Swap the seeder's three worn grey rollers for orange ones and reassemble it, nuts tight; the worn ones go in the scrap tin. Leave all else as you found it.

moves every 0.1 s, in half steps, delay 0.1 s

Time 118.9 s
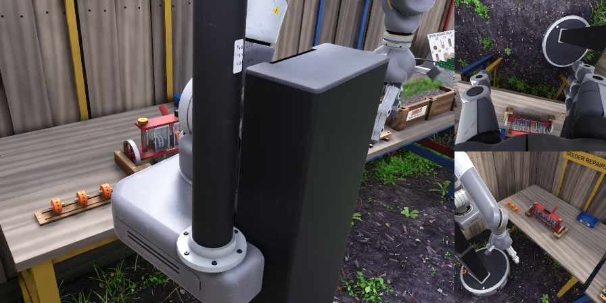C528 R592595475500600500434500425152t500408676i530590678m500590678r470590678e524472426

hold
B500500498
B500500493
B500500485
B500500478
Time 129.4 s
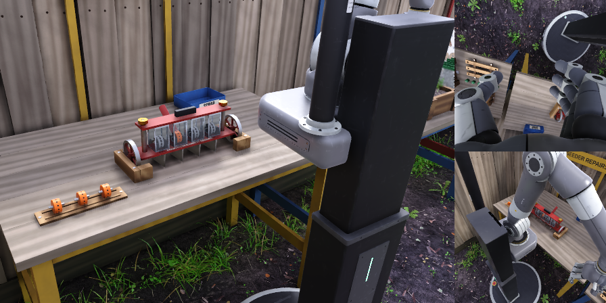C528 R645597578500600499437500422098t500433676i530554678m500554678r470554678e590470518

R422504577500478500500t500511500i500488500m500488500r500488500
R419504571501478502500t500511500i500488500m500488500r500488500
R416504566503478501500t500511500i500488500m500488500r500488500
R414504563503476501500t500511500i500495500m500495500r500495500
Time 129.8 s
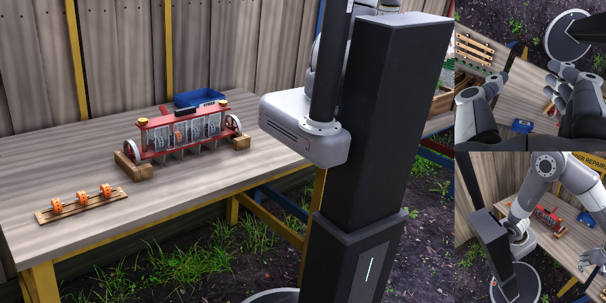C528 R627598594500600499451499413072t500444676i530540678m500540678r470540678e588472524

R408504557500476500500t500512500i500495500m500495500r500495500e490504519
R404504550500476500500t500512500i500496500m500496500r500496500e489504518
R402504542501476502500t500512500e486502515
R398504535501476502500t500503500
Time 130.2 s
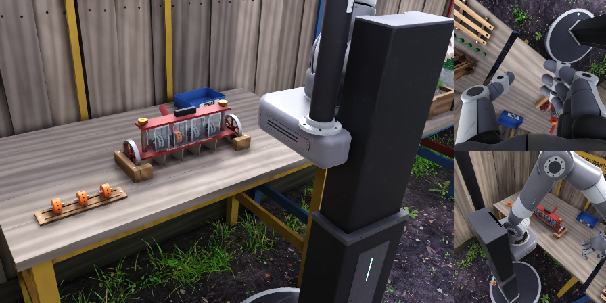C528 R607599607500600499468500405052t500458676i530533678m500533678r470533678e585473528

R396504527500476500500t500512497i500493498m500493498r500493498
R392504520500474500500t500502500i500499500m500499500r500499500
R391506511501474502500t500510498i500496499m500496499r500496499
R392506504501476502500t500500501i500503501m500503501r500503501
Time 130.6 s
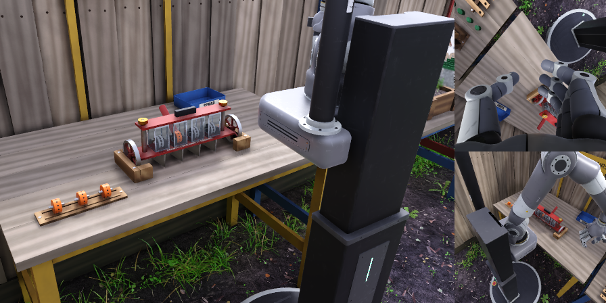C528 R584599612501600499487499401041t500465675i530529677m500529677r470529677e580473532

R394504496501478502500
R393504489501478502500
R393504482500478500500e459496496
R395504477500476500500e450496494
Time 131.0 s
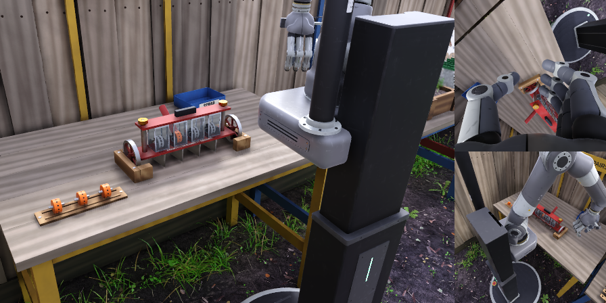C528 R560601611500600500504500400042t500466676i530531678m500531678r470531678e574473533

R395504472501478502500e450496489
R397502469501480502500e451498486
R398502466500480500500e452498488
R398504466500480500500e451500491
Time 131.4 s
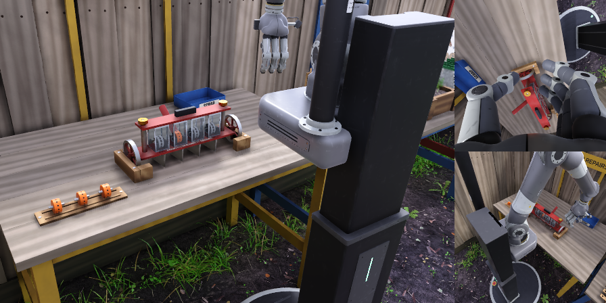C528 R537601605500600500521500402042t500466676i530531678m500531678r470531678e563472531

R396506467498478501500e451502491
R396504467498478501500e451506491
R398502466501480502500e451506491
R400504465501480502500e453506490
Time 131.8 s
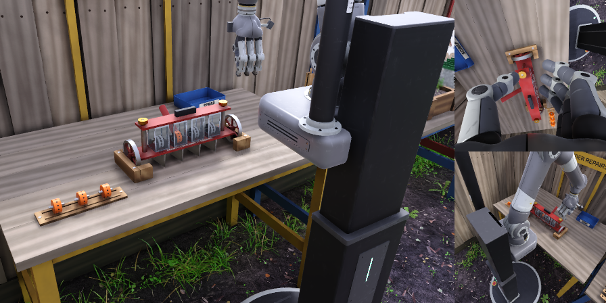C528 R514602597501600500536500407042t500466676i530531678m500531678r470531678e552473529

R409504469500482500500e458508494
R421504474500484500500e463510496
R441502481499488503500e473508497
R460500486499492503500
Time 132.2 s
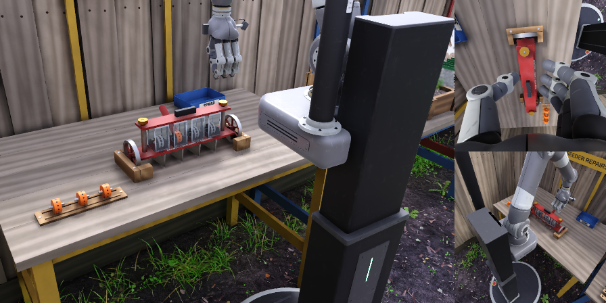C528 R495603591501600500548500412042t500466676i530531678m500531678r470531678e542474527

R480500493500496500500
hold
hold
hold
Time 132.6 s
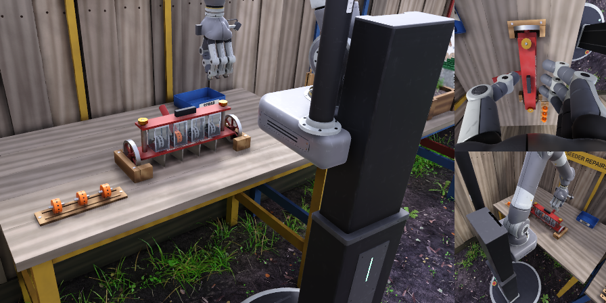C528 R491603590501600500550500414042t500466676i530531678m500531678r470531678e540475527

R505510504500512500500e479504491
R507520508500522500500e458508482
R507524508500526500500e450512480
R510526510500530500500e444518479
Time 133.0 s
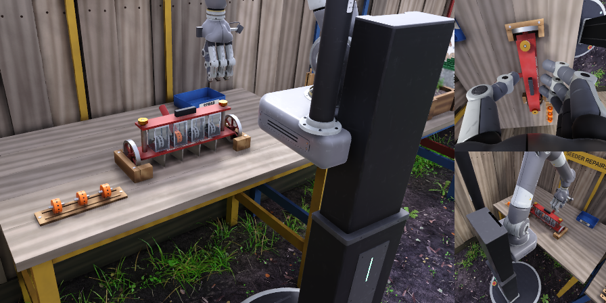C528 R492606591500600500541500409042t500466676i530531678m500531678r470531678e535476525

R513530515501536502500e433526478
R514536517501542502500e424534479
R514538517500544500500e419542479
R515540519500548500500e415554479
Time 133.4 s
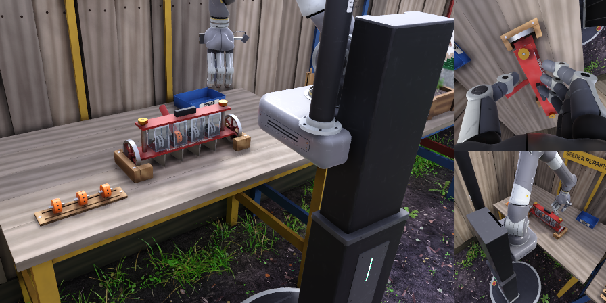C528 R495613594500600499513499401042t500466676i530531678m500531678r470531678e521482521

R516544521500552500500e406568480
R518546520500554500500e401582480
R515542519502548499500e411586481
R512534516502538499500e427582484
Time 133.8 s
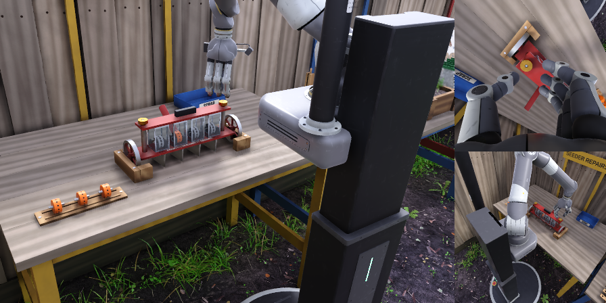C528 R498623598500600499474499404042t500466676i530531678m500531678r470531678e501496517

R508518509501522502500e456554491
R505506504501508502500
hold
R502500499
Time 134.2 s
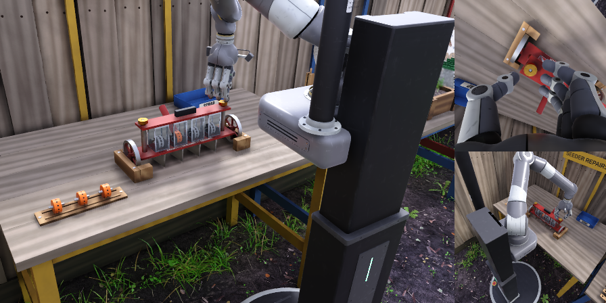C528 R500626600499600500460500408042t500466676i530531678m500531678r470531678e490508515

R499502498
R503516498e487518498
R506530499e476538498
R503534498e474542499
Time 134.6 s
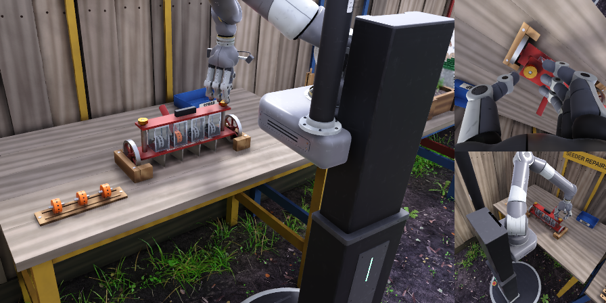C528 R500629600499600500460500408042t500466676i530531678m500531678r470531678e489510515

R501528497e478534498
R502516499e488518500
Re497506499
hold
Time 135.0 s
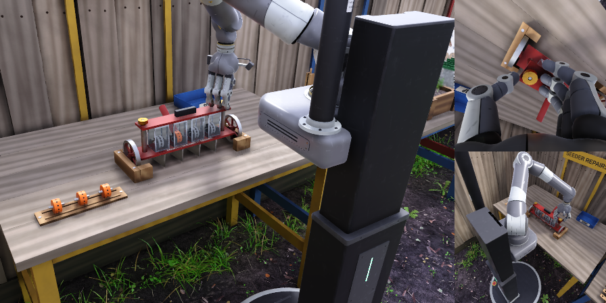C528 R500634599499600500460500408042t500466676i530531678m500531678r470531678e485517514

hold
hold
R500500500499500498500
Rt500507500i500492500m500492500r500492500
Rt500502500i500499500m500499500r500499500
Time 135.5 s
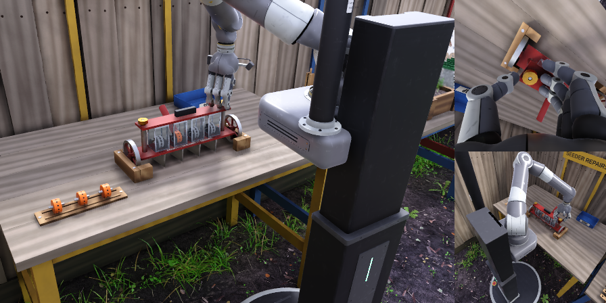C528 R500634599500600500460500408042t500466676i530531678m500531678r470531678e485517514

Rt500512497i500494498m500494498r500494498
Rt500504500i500495500m500495500r500495500
Rt500503500i500496500m500496500r500496500
Rt500497501i500497501m500497501r500497501
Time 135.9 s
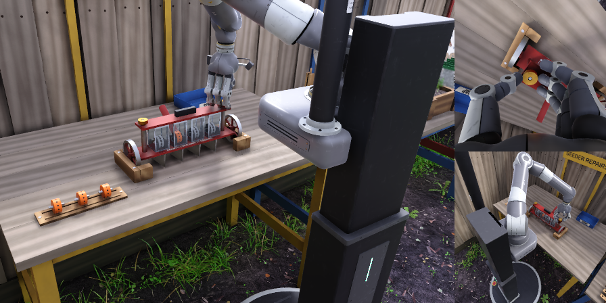C528 R500634600500600500460500408029t500473675i530525677m500525677r470525677e485517514

Rt500503500i500499500m500498500r500499500
Rt500517494i500492497m500492497r500492497
Rt500528488i500486495m500485495r500486495
Rt500529487i500486495m500483494r500486495
R499498498500486500500t500526488m500481493e498502497
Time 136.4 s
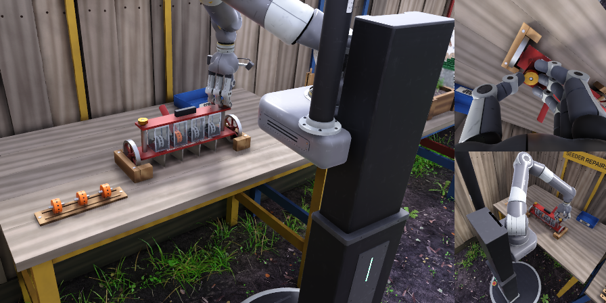C528 R501634600500600500460500408024t500478674i530514674m500525678r470514674e485517515

R497498495501460502500t500522491i500497500m500480494r500497500e496504493
R495498496501434502500t500518493i500501501m500483495r500501501
R495498496502410499500t500514495i500503502m500484496r500503502
R495500496502394499500t500512496i500504502m500486497r500504502
